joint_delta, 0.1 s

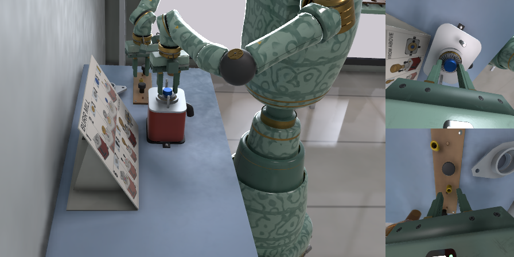R joints 83 52 -111 101 -125 72 -56, 431 -286 839, 0 0 -100, 100 1 0, 33. L joints 73 15 -82 95 107 -114 -156, 429 19 932, -1 0 -100, -100 2 1, 37. Torso joints 369. Base. Camera 878 1326 1677, -32 -78 -54, -94 33 8

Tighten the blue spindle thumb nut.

L525504469500502539788500
